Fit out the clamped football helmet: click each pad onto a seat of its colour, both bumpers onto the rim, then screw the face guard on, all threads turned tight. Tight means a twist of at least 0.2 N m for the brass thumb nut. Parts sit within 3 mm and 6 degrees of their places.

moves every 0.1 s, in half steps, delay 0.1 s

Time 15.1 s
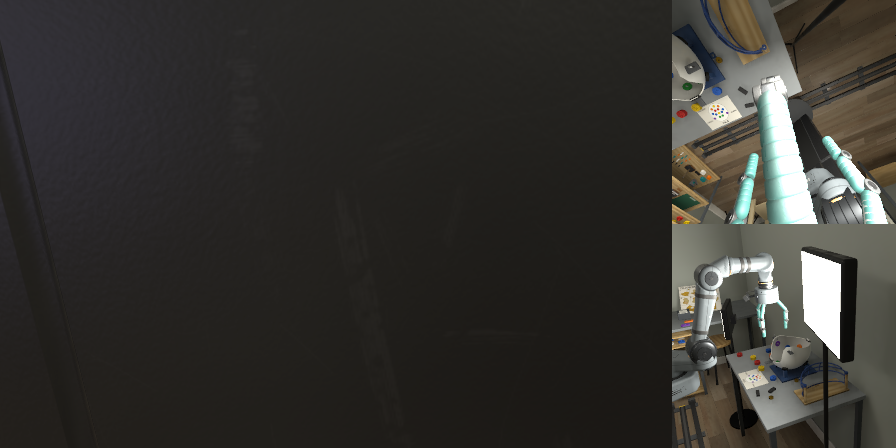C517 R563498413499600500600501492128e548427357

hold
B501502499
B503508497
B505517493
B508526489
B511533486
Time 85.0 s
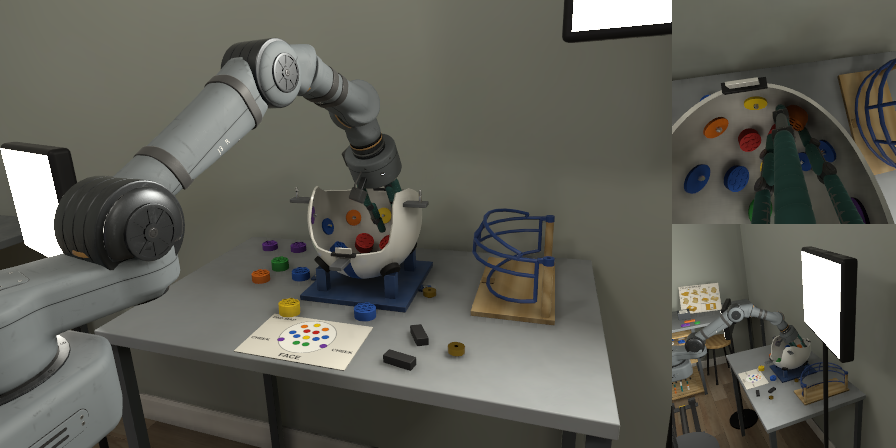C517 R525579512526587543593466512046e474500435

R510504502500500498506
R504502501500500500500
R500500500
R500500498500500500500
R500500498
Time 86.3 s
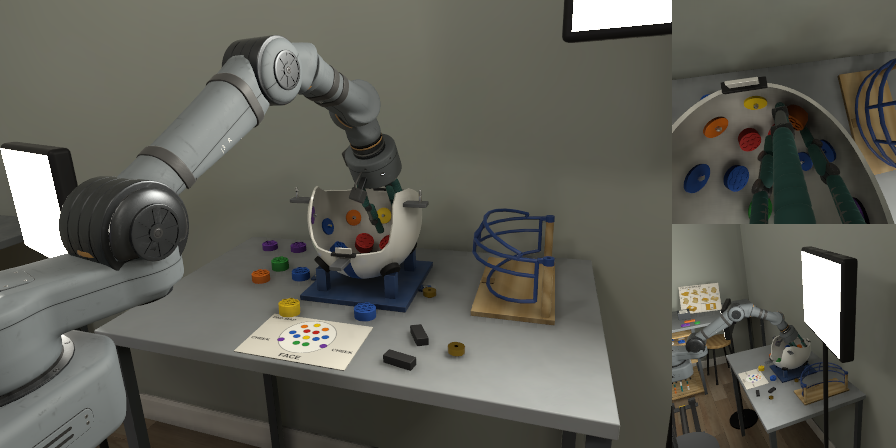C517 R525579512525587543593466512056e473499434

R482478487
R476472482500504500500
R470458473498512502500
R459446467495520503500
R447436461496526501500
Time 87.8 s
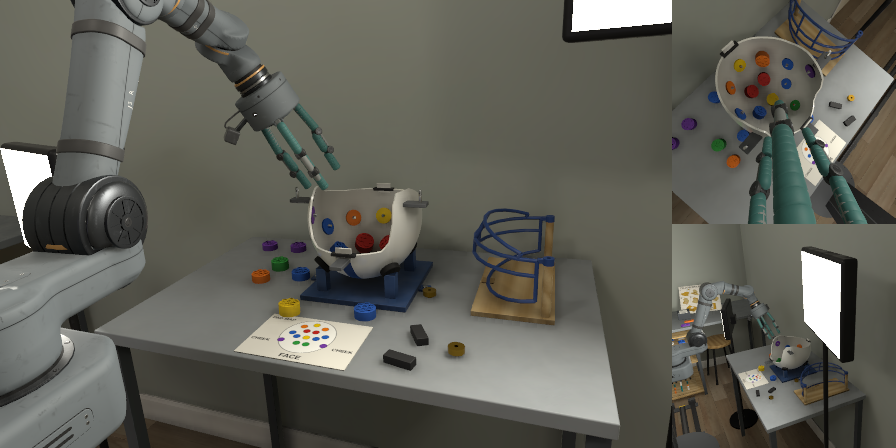C517 R488547486548586516580464452061e433471421

R445550477504536490500
R449556476504534488500
R453562475506534489500
R459570475508534489500
R464576474508534489500
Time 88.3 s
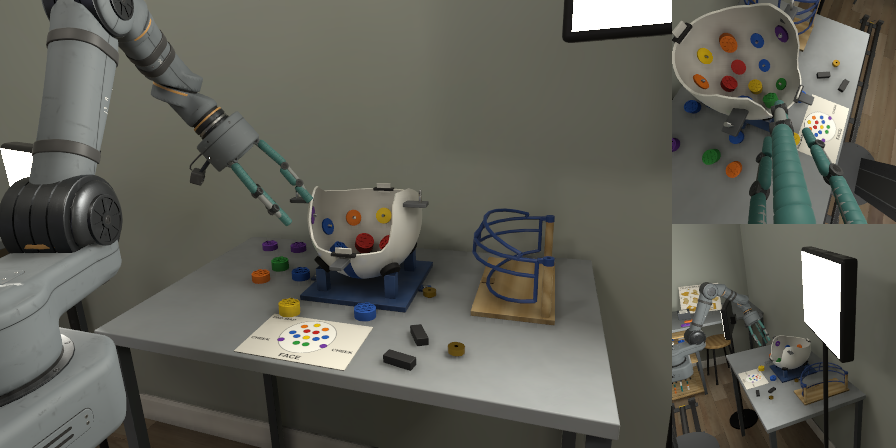C517 R472563479560580499553459425061e420473428

R470580471510534487500
R476582472510532487500
R486580476510528489500
R495576479509524491500
R502560486509518493500
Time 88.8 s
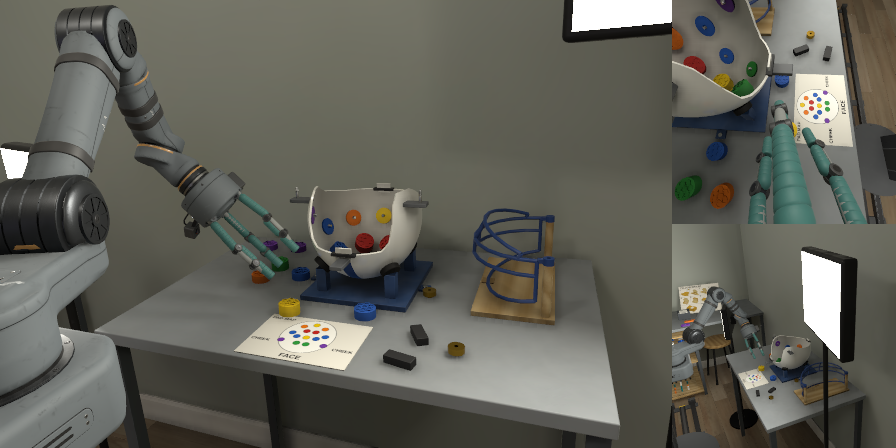C517 R466585472568572486523461411061e414484444

R505540493507512495500
R505520497504506499500
hold
hold
hold
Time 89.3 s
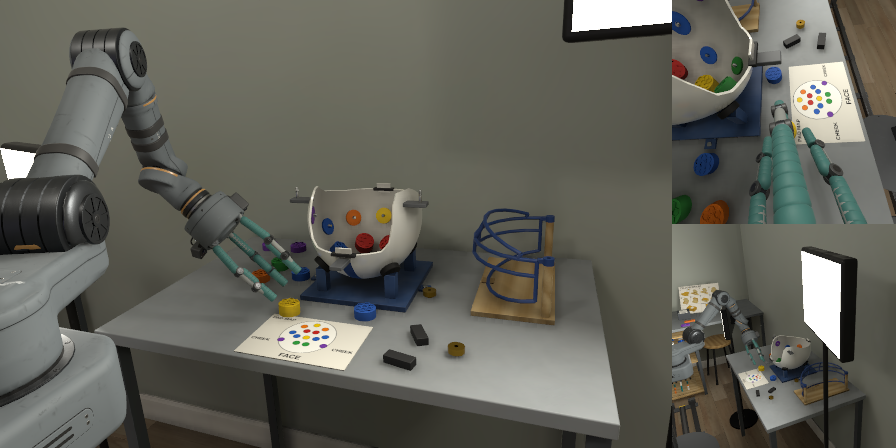C517 R467593470569570484515464408061e414491451

R508514499498500502500
R516528498
R518534499500502502500
R512530498
R509524497
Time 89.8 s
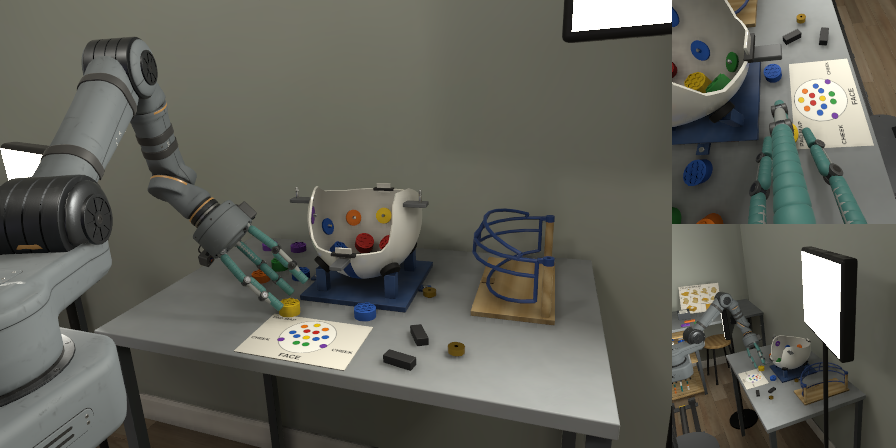C517 R470598470568571483514464408061e416494453

R506516499
R504510499
R502504500500498500481
R500502500
R500502500
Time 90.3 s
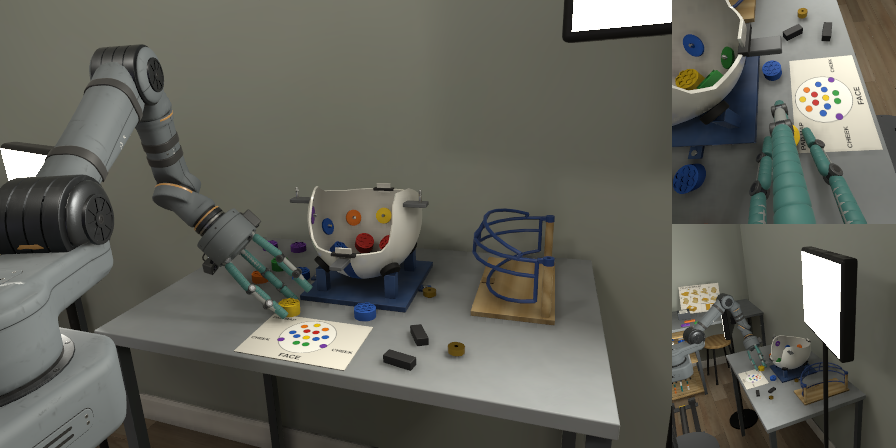C517 R471602470568571483515464408058e418497455

hold
R500502500
hold
hold
hold
hold
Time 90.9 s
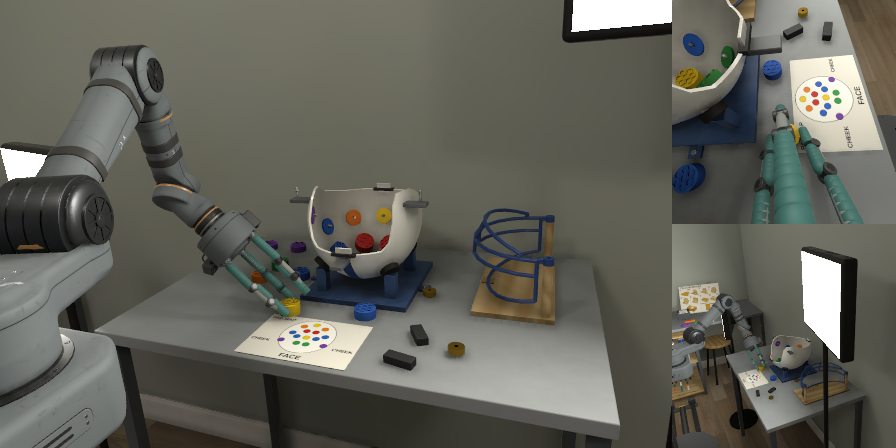C517 R471602470568571483515464408047e418497455

R498486500500502500500
R494470501504504501500
R496458501512508502500
R500452500520512503500
R508446499526516504500
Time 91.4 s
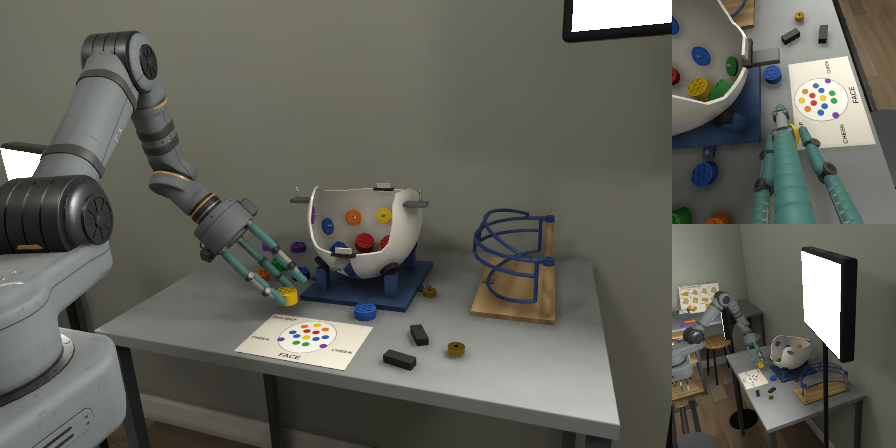C517 R470595470567573485511470405047e417492452

R516442500528518504500
R520442501528520504500
R522442501528520504500
R526446502528520504500
R530450505527520506500e526470449
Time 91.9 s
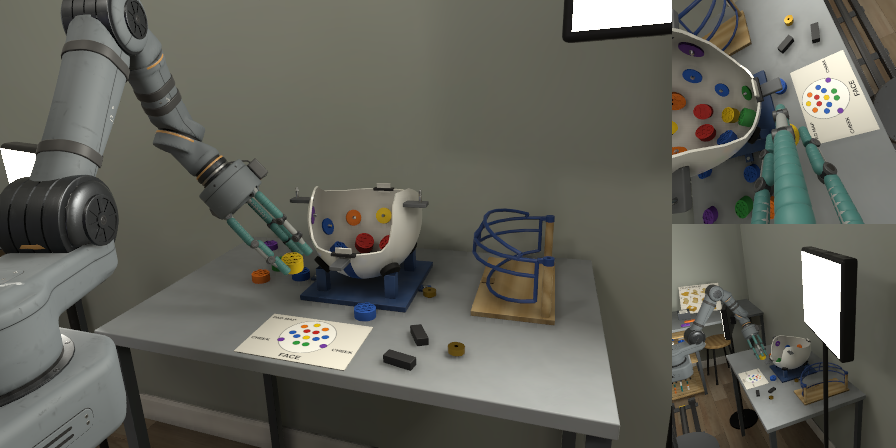C517 R474581470562578493497494400047e421479437

R533454507527520506500
R537460510527520506500
R540470516527522506500
R545478521527522508500
R551484526527520508500
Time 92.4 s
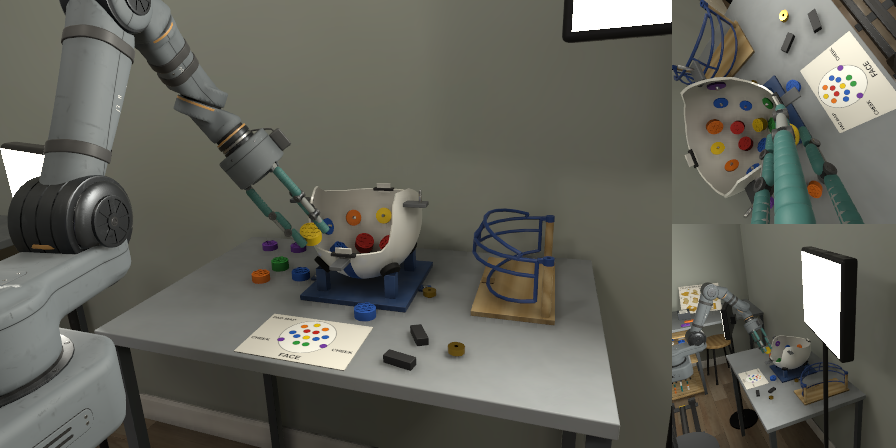C517 R483569472557582503476520405047e427473426

R550488528527520508500
R548494532527520510500
R549498534527520510500
R551502538527522510500
R546504540527522510500
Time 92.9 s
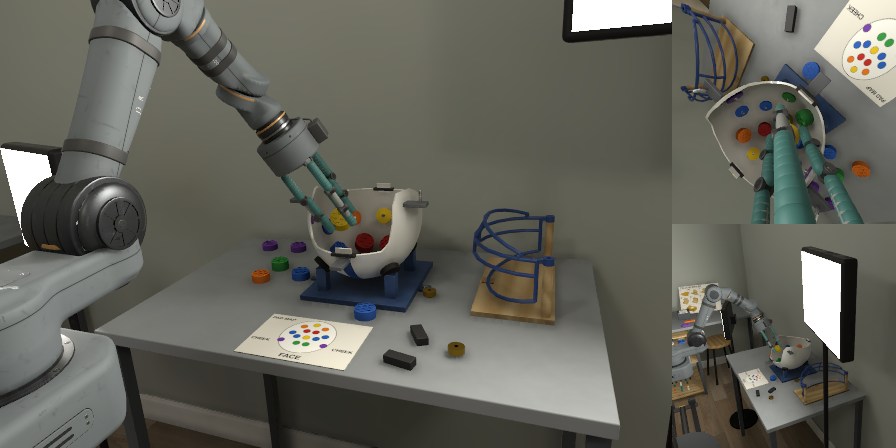C517 R499567481551585514453541421047e437474425

R544508543524522512500
R539512547524522512500
R532516554525522510500
R527520559525522510500
R522524564525522510500
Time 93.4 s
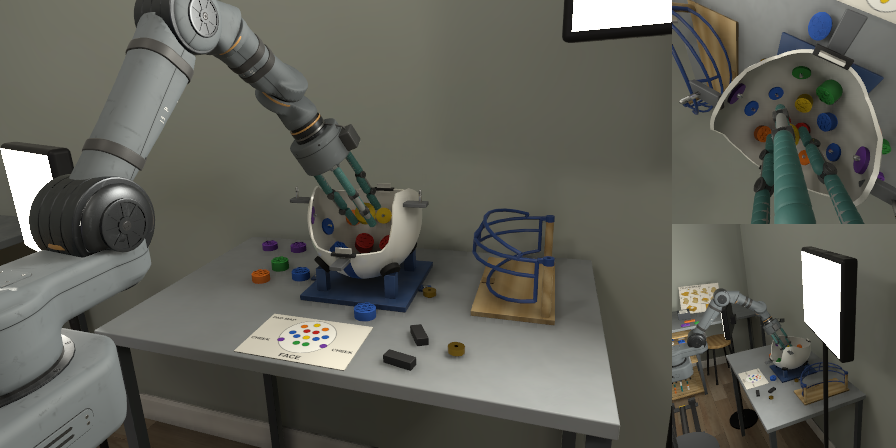C517 R510570495546586523433550445047e448480431

R522526566523522510500
R518526566521522509500
R515524561519518507500
R512520550516514504500
R508516538512510504500
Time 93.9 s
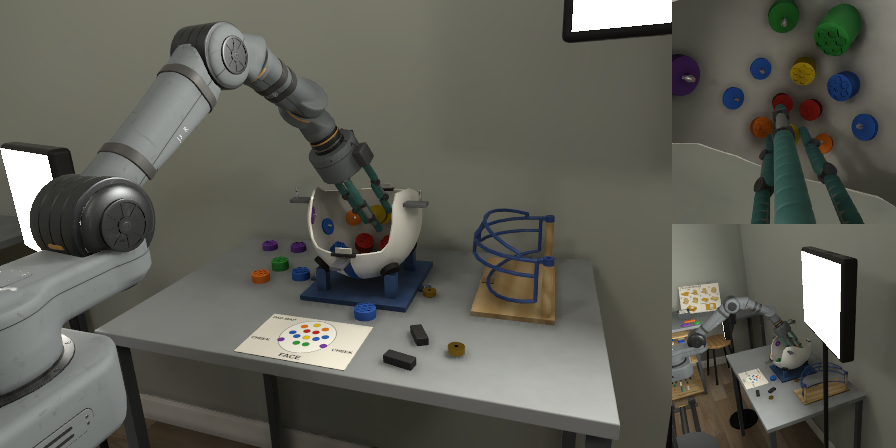C517 R516577511544585530420552470047e454492441

R503508521
hold
hold
hold
R501504506500504498500
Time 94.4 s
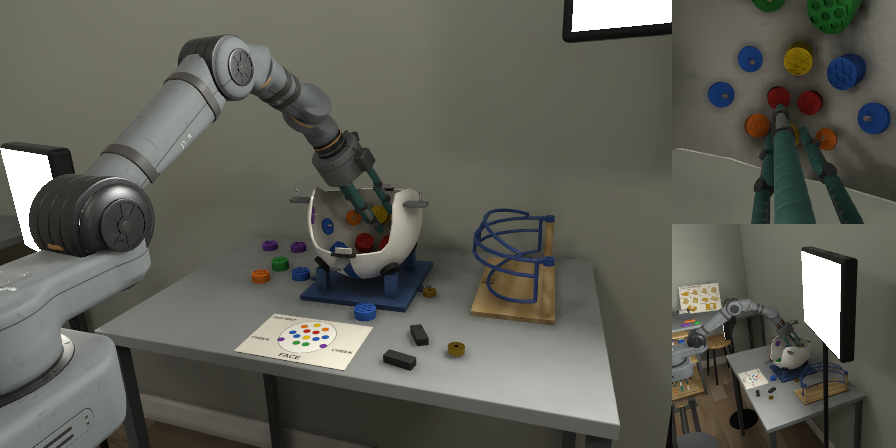C517 R516578515544584532419552474047e456497444

R504506513501506496500
R504506513
R502502510
R503502509
R503504509
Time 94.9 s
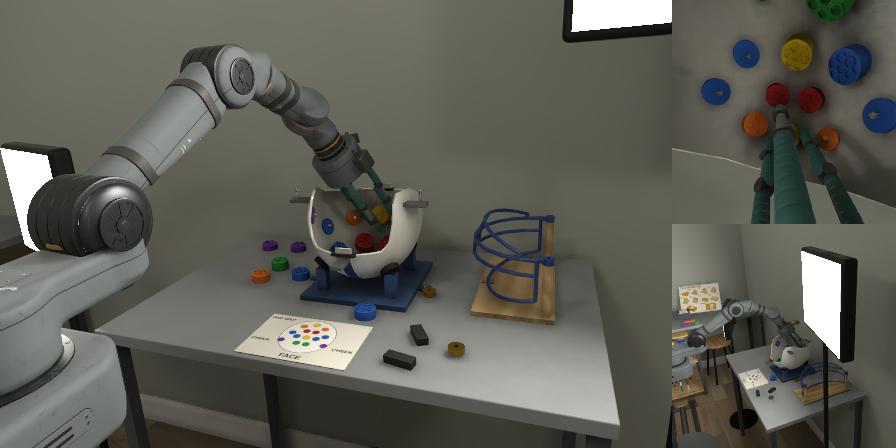C517 R517579518546583530419553476047e455500446

R503502509
R503502509
hold
hold
R503504509502500500490
